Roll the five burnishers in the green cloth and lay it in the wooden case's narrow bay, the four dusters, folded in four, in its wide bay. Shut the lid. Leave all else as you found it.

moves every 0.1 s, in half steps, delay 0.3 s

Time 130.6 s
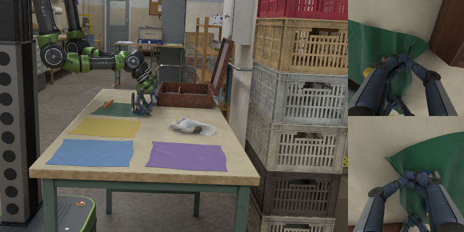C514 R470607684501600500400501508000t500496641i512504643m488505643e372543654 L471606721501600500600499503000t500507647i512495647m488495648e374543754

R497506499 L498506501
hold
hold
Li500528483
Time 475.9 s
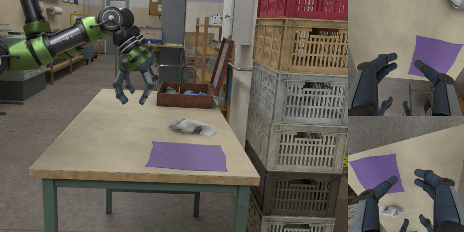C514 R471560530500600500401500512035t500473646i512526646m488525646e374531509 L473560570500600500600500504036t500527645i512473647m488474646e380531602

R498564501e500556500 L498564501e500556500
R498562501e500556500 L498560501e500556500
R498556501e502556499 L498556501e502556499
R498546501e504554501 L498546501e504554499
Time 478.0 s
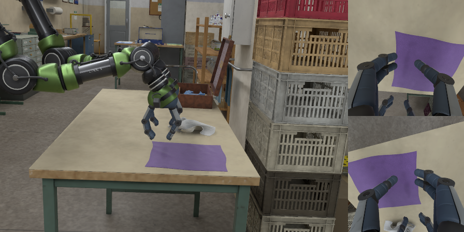C514 R497588530499600500401499511035t500473646i512526646m488526646e396540513 L498588568499600500600501502036t500527645i512474647m488474646e400540596

R551540501 L552540497
R534538501 L535538497
R522536501 L523536499
R513534500 L513536500
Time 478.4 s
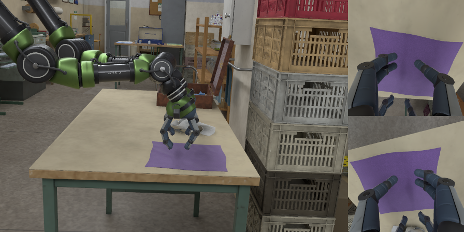C514 R509596530499600500401499510035t500473646i512526646m488526646e407532515 L511596567499600500600501501036t500527645i512474647m488474646e411531594

R510534499 L508534499
R506530500500498500500 L506528500
R504524499 L502524499
L500514500
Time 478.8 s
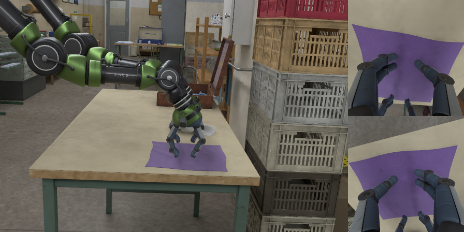C514 R513602530499600500401499510035t500473646i512526646m488526646e412528515 L514602567499600500600501501036t500527645i512474647m488474646e416527592

L498506501
R496500501
hold
hold
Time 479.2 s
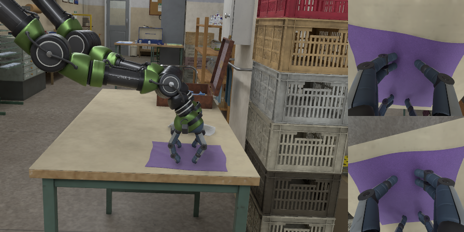C514 R514605530499600500400499509035t500473646i512526646m488526646e414526515 L515605566499600500600501501036t500527645i512474647m488474646e418525592

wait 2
R497502499 L498500501
R497504499 L496502501
R496506499
R496506499
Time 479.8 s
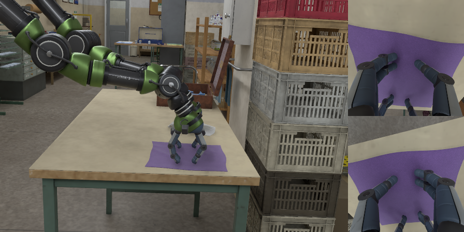C514 R513605530499600500400499509035t500473646i512526646m488526646e414526516 L515605566499600500600501501036t500527645i512474647m488474646e418525592

R496508499t500499500 L497500499
L497502499
Rm500499500
R496506499 L498502501
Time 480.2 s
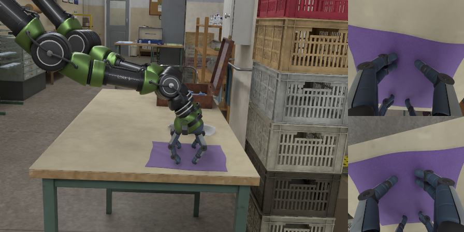C514 R514606530500600500400500509035t500474645i512526646m488526646e415525516 L515606567499600500600501501036t500527645i512474647m488474646e418525592

Rt500498501 L498504501
Li500501500
Rm500499501
hold
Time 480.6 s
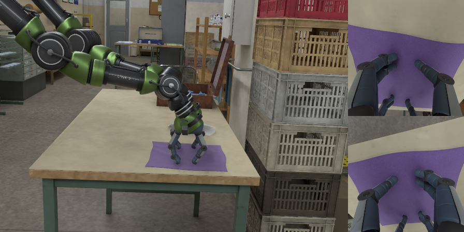C514 R514606530500600500400500509035t500474645i512526646m488526646e415525516 L515606566499600500600501501036t500527645i512474647m488474646e419524592

Rt500497501
R496506499 Lt500501500
hold
Rt500503500i500496500m500495500 Lt500496500i500504500m500503500
Rt500505500m500494500 Li500505500m500504500
Ri500496500
R494504500t500505500i500496500m500495500 Lt500496500i500505500m500504500
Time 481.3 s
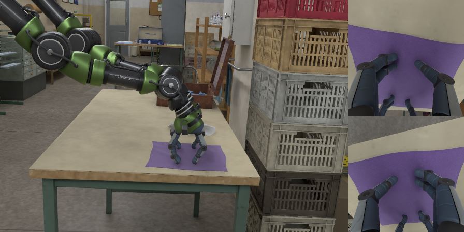C514 R514606530500600500400500509034t500474645i512525646m488525647e415525516 L515606566499600500600501501035t500526645i512474646m488474646e419524591

Rt500505500i500496500m500495500 L496502501t500496500i500504500m500504500
R494506500i500496500m500495500 Lt500496500i500504500
Rt500504500i500496500m500495500 Lt500496500i500504500m500504500
Rt500504500i500496500m500495500 Lt500496500i500504500m500504500
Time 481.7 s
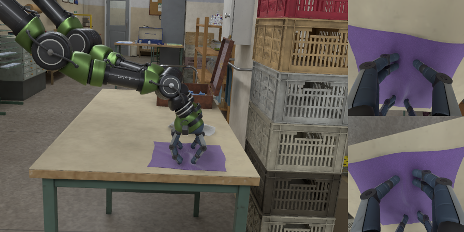C514 R514606530500600500400500509023t500479645i512520646m488519647e415525516 L515606566499600500600501501026t500522645i512479646m488479646e419524591

Rt500504500i500496500m500495500 Lt500496500i500504500
Rt500504500i500496500m500495500 L496504501t500496500i500504500m500504500
Rt500504500i500496500m500496500 Lt500496500i500504500m500504500
Rt500504500i500496500m500496500 Lt500496500i500504500
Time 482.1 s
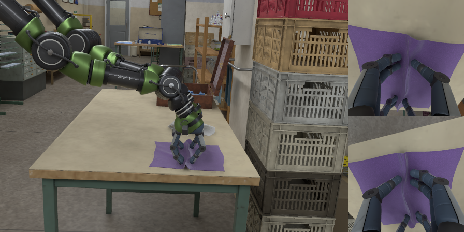C514 R514606530500600500400500509014t500484645i512516646m488514646e415525516 L515606566500600500600500501018t500518645i512483646m488483646e419524592

Ri500496500m500496500 Lt500495500i500504500m500504500
Rt500503500i500496500m500496500 Li500504500
Rt500503501i500496501m500496501 Lt500495500i500504500m500504500
R493506498t500503501i500496501m500496501 Lt500495500i500504500m500504500
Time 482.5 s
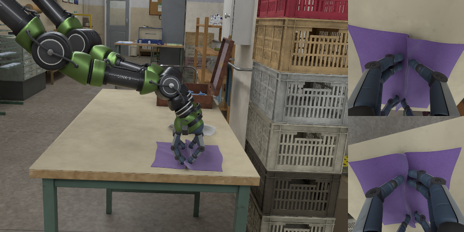C514 R514606530500600500400500509005t500488645i512511646m488509646e415525516 L515606566500600500600500501010t500514645i512487646m488487646e419524592

Rt500504500i500495500m500495500 Li500504500
Rt500505500i500494500m500494500 Lt500495500i500504500m500504500
R495508498t500501499i500493499m500496499 Lt500494500i500505500m500504500
Rt500502499i500496499m500498499 Li500505500m500505500
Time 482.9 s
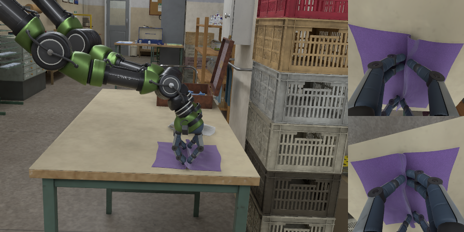C514 R514606530500600500400500509000t500490646i512508647m488507647e415525516 L515606566500600500600500501003t500510646i512491646m488491646e419524592

R495506498t500506498i500495498m500494498 Lt500499499i500506500m500505500
Rt500510497i500494497m500492497 L494504502i500507499m500506499
Rt500511496i500493497m500491497 Li500502499m500507499
Lt500495499i500503499m500503499
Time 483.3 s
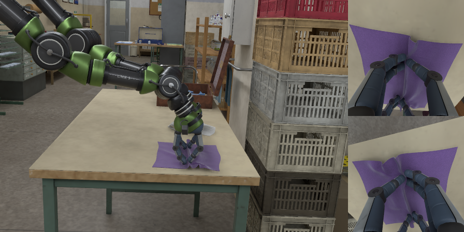C514 R514606530500600500400500509000t500490646i512505647m488506647e415525516 L515606566500600500600500501000t500509647i512493648m488492648e419524591

R494506500i500493497 Lt500491497i500505498m500504498
Lt500488496i500508497m500506497
Lt500488495
hold
hold
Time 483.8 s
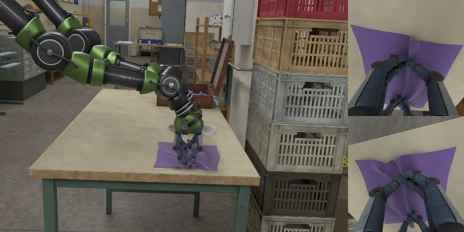C514 R514606530500600500400500509000t500491646i512504647m488505647e415525516 L515606566500600500600500501000t500510647i512494648m488494647e419524592

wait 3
Rt500513494i500491495m500490495 Lt500485493i500511495m500510495
R495504498t500514493i500489495m500488495 L494502502t500484492i500512494
R493498498m500488494 L494496500m500511495
R494490500t500514493 L494488500
R492478501 L493476498
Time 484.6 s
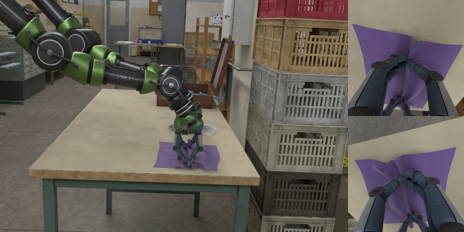C514 R514606530500600500400500509000t500492646i512504647m488504647e415525516 L515606566500600500600500501000t500510647i512494647m488494647e419524592

R492466503m500489495 L493466498
R491458503 L491458499
R491456503 L491454499
R491454503 L491452499
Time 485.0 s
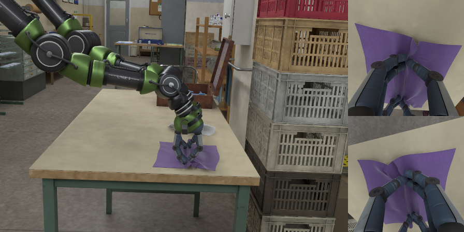C514 R513604530499600500400499509000t500492646i512504647m488504647e413527515 L515604566499600500600501501000t500510646i512494647m488494647e417526592

R491450503 L489452499
R488446502 L487446500
R486442503 L485442501
R484440501 L484438501
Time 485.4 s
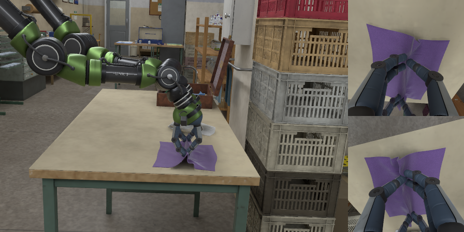C514 R512597531499600500400499509000t500492646i512504647m488504647e410529515 L514597566499600500600501501000t500510646i512494647m488494647e414529593

R484436501 L484438501
R484440501 L485440501
R485444501 L486444503
R488452502 L488452502
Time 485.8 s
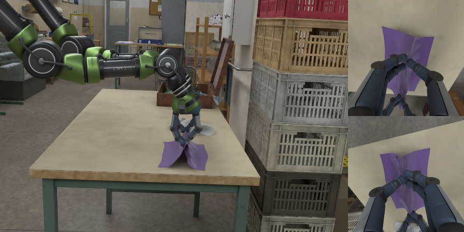C514 R511588531499600500400499509000t500492646i512504647m488504647e408532515 L512588566500600500600500501000t500510646i512494647m488494647e412531593

R490460501 L488460502
R492474501 L492474501
R494484500 L494484502
hold
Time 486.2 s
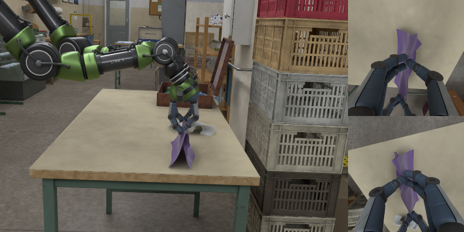C514 R509580532499600500400499509000t500492646i512504647m488504647e407532515 L510579566500600500600500501000t500510646i512494647m488494647e411532594

hold
L498498501
hold
hold
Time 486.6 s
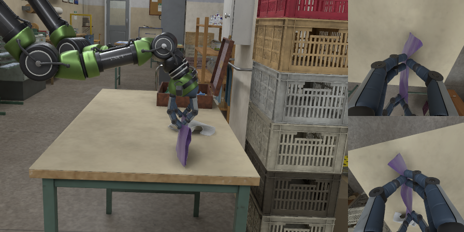C514 R508577532499600500400499509000t500492646i512504647m488504647e407533515 L509577567499600500600501501000t500510646i512494647m488494647e410532594

hold
hold
hold
hold
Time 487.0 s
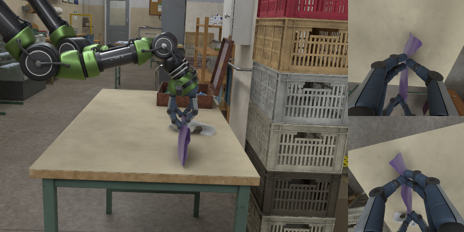C514 R508577532499600500400499509000t500492646i512504647m488504647e407532515 L510577567499600500600501501000t500510646i512494647m488494647e410532594

hold
hold
hold
hold
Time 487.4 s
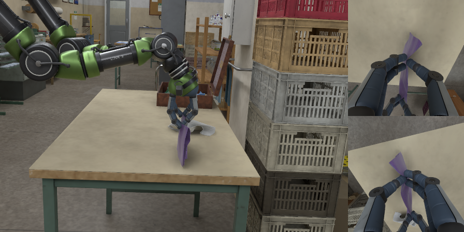C514 R508577532499600500400499509000t500492646i512504647m488504647e407532515 L510577567499600500600501501000t500510646i512494647m488494647e410532594

R494502500 L494500500
R490504501 L489504499
R484508501 L483508500
R477510501 L477510501
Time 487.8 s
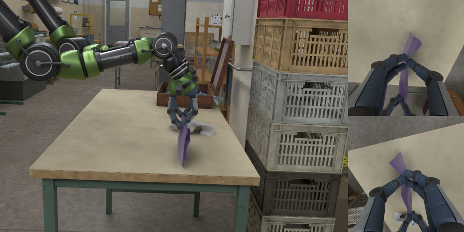C514 R508577532499600500400499509000t500492646i512504647m488504647e407533515 L510577567499600500600501501000t500510646i512494647m488494647e410532594

R473512501 L473514501
R469514502501500497500 L469514502499500498500
R465516502501500496500 L465518502501500496500
R460520501499500492500 L459520503499500492500
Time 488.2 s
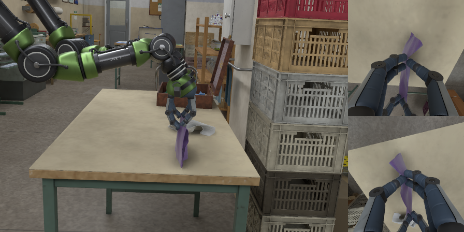C514 R506579532499600500400499509000t500492646i512504647m488504647e404535515 L507579567499600500600501501000t500510646i512494647m488494647e408534594

R454522503500500487500 L454524501499500485500
R448526503500500481500 L448526501500500481500
R444528502499500477500 L444530502499500477500
R441530501500500475500 L442530503498500475500
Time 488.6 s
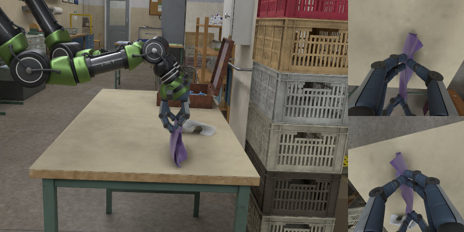C514 R500582532502600500400502509000t500492646i512504647m488504647e397540514 L502582567502600500600498501000t500510646i512494647m488494647e400539596

R441532501500500475500 L442530503498500475500
R444532502500500475500 L444532502500500475500
R444534502498500475500 L444534502500500475500
R446534502498500475500 L446536502500500475500
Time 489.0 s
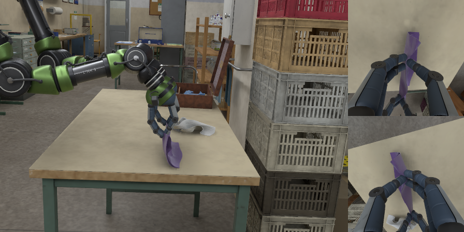C514 R492586532514599499401514509000t500492645i512504647m488504647e382547512 L494586567515599499599485501000t500510646i512494647m488494647e386547600

R446536504498500475500 L446536502500500475500
R448536503500500475500 L448534501500500475500
R450536502500500475500 L450534502500500475500
R452534502499500473500 L452534502500500475500
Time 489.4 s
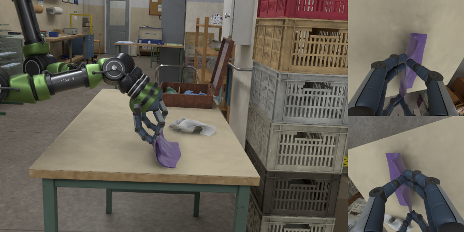C514 R484592533528596498404528509000t500492645i512504647m488504647e368551508 L485592568528596499596472502000t500510646i512494647m488494647e372551604

R454534501499500473500 L454534501499500473500
R454532503499500473500 L454532503499502473500
R458528502499500473500 L458528502497502473500
R463522502499500473500 L463522502497502473500
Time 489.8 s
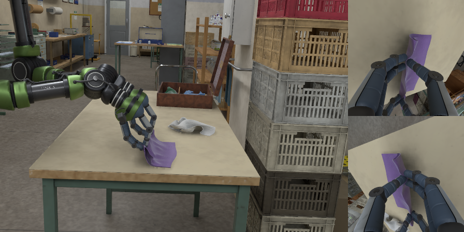C514 R476598533541591498409542509000t500492645i512504647m488504647e355553505 L478597568542591499591458502000t500510646i512494647m488494647e361553609

R469514502498500471500 L468516500498500471500
R473510503498500471500 L473510501498500471500
R477504501499500473500 L477506500499500473500
R482502502499498477500 L483502500499500477500
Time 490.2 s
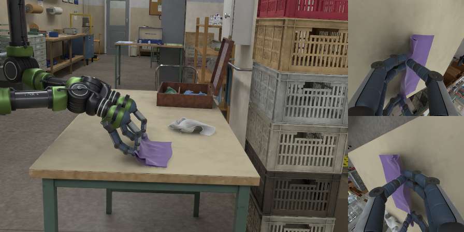C514 R470602533555584497417555509000t500492645i512504647m488504647e346553501 L472602569555584497584445502000t500510646i512494647m488494647e352553614

L487500498499502484500
R494498502501500491500
R498498501501500496500
R498500501
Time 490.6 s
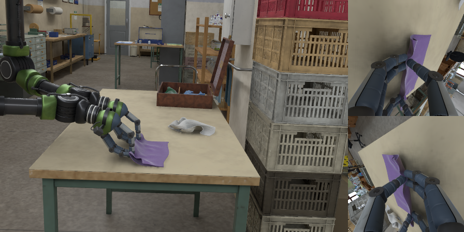C514 R467603534566575496425566508000t500492645i512504647m488504647e342553499 L469603569566575497575434502000t500510646i512494647m488494647e348553616

hold
hold
hold
Rt500512494i500491495m500490495 Lt500485493i500510495m500510495
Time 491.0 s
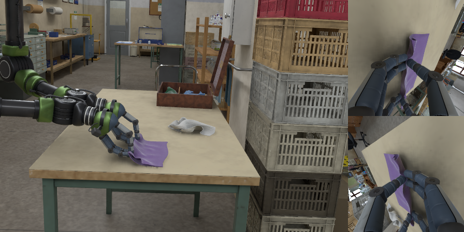C514 R467603534568573496427568508000t500492645i512504647m488504647e342553499 L468603569568573496573432502000t500510646i512494647m488494647e348553617

R497498499t500506497i500497497m500497497 Lt500492496i500504498m500504498
Rt500499499i500504499m500504499 Lt500499498i500498499m500498499
Rt500496500i500506500m500506500 L498498501t500502499i500496500m500495500
Rt500495501i500506501m500506500 Li500496500m500495500
Ri500504501m500504500 Li500496500
Rt500496500i500504500m500504500 Lt500503500i500496500m500496500
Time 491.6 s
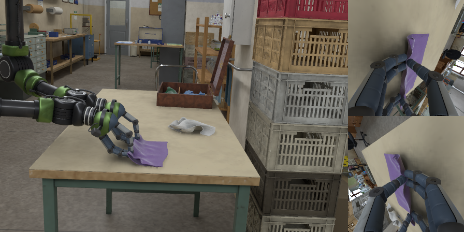C514 R467603534568573496427568508000t500492645i512506646m488506646e342553499 L468603569568573496573432502000t500510646i512493646m488493646e348553617

R496498499 L498498501
R494496500t500496500i500505500m500504500 L496496501t500505500i500496500m500496500
R494496500 L494496500
R489494499t500496500i500504500m500504500 L489496499t500504500i500496500m500496500
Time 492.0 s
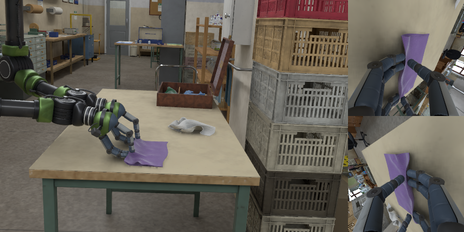C514 R467603534568573496427568508007t500487645i512512647m488512646e342553499 L468603569568573496573432502007t500513645i512488646m488488646e348553617

R485494499501500502500t500497500 L483496500501498502500t500503500
R477494501500500506500t500496500i500504500m500504500 L475496500500498506500t500504500i500496500m500496500
R469494502501500508500i500503500 L466494501501500510500
R465494502500500513500t500496500i500504500m500504500 L463494502500500513500t500504500i500496500m500496500
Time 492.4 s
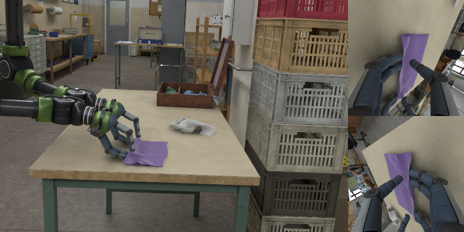C514 R466602534568574496427568508016t500483645i512516647m488516646e341553498 L468602569568573496573432502016t500517645i512485646m488484646e347553617

R464494500501500515500 L466492501501500515500
R468492498500500519500t500497500i500503500m500503500 L475490502501498516500i500497500m500497500
R476486498501500521500 L486484503500496519500t500501500
R481478494502502525500t500498500i500502500m500502500 L494476502500496523500t500502500i500497500m500498500
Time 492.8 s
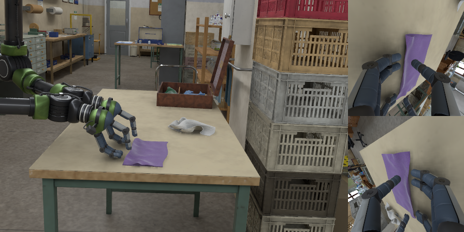C514 R461602534564577497424564509023t500479645i512520647m488519646e338552496 L463602569564577497577436502023t500521645i512481646m488481646e344553620

R486470490504504530500m500502500 L501468504499496528500i500498500m500498500
R488464485503506535500t500498500i500502500m500502500 L505458502500496530500t500502500i500498500m500498500
R490458484504506537500m500502500 L505454502498496532500m500498500
R490454482505506539500t500498500i500502500m500502500 L507452502500496536500t500502500i500498500m500498500
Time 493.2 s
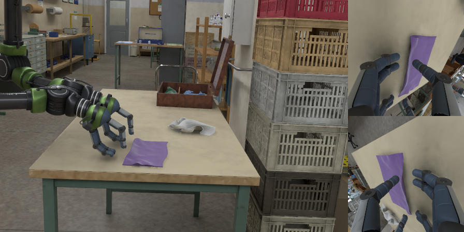C514 R457600533554584497417554510028t500477645i512522647m488522646e337552496 L460599569555583498583445504028t500523645i512478646m488478647e345553619

R490454482505504539500 L507452502498496539500
R491456480504504537500t500498500i500502500m500502500 L508458499498496539500t500502500i500498500m500498500
R490460478503502535500 L509464501498494539500i500498500
R490466476503504528500 L508474499499490534500t500502500m500498500
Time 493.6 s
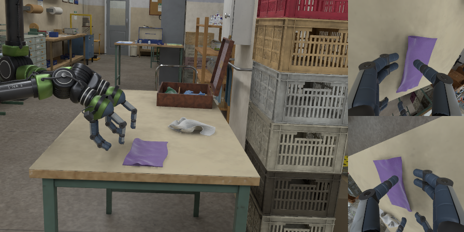C514 R456593530536593498408536514032t500475645i512524647m488524647e342553499 L461593570539592499592461506032t500525645i512476647m488476647e351553614

R488472477503508522500 L510482499498480524500t500501500
R485478475501510516500 L511490496497472516500t500501500i500499500
R486480471500512513500 L516492492498464511500
R485480469500512513500 L519494487497462510500t500501500i500499500m500499500
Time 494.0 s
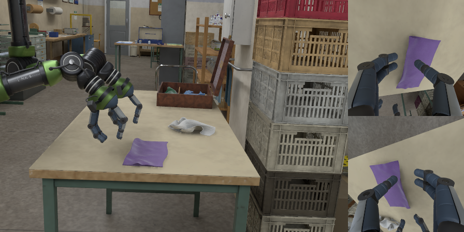C514 R454587527519598499403519517035t500473645i512526647m488526647e347553502 L463587570520598500598481511036t500527645i512474647m488474647e361553609

R486482465502512512500 L523494481496460508500
R487484462501512510500 L527496480496460508500t500501500i500499500m500499500
R485486463501510510500 L528496478496458508500
R485486463501510508500 L530496477497458510500t500501500i500499500m500499500
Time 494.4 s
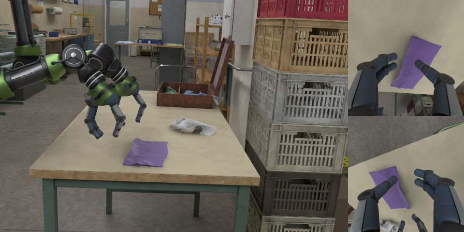C514 R452584522511599499403511523036t500473645i512526647m488526647e349553502 L465586569513599501595488529038t500528645i512473647m488473647e369552604

R485486463501508508500 L530496475497458510500
R485486463501508508500 L528496476499460509500t500501500i500499500m500499500
R486488465501506508500 L525496474499460509500
R488488466500506506500 L523496475498462507500t500501500i500499500m500499500
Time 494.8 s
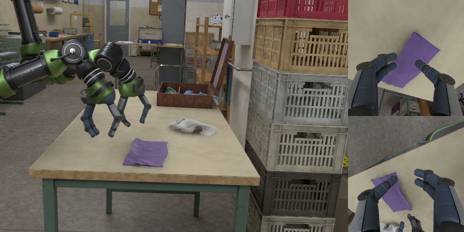C514 R450582516506600500404505529036t500473645i512526647m488526647e349553502 L470586565507600501586493551039t500529645i512473647m488472647e379549598

R490490470499506504500 L522496478496462508500
R488490472499506504500 L516498480496464506500
R489490474 L515500482498464505500
R489492474499504503500 L511504483499462503500
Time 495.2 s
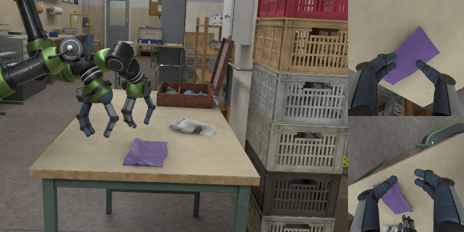C514 R448580510502600500405501533036t500473645i512526647m488526647e350553502 L474586561502600501573497568041t500530646i512472647m488472647e388545592

R489492474500504500500 L511508483500462500500
R489492474500504500500 L511512483500460500500
R492492475500504500500 L509516484500460500500
R492492477500504500500 L509516484500462500500
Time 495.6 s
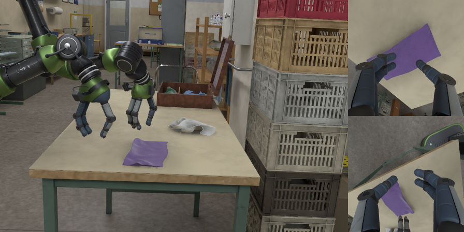C514 R446579506500600500406500535036t500473645i512526647m488526647e349553502 L477586558500600500557500582041t500530646i512471647m488471647e394541588

R492492477 L507518485500464500500
R491492480500504500500 L506518485500466500500
R492494484 L504518488500468500500
R493494486 L505516490500474500500
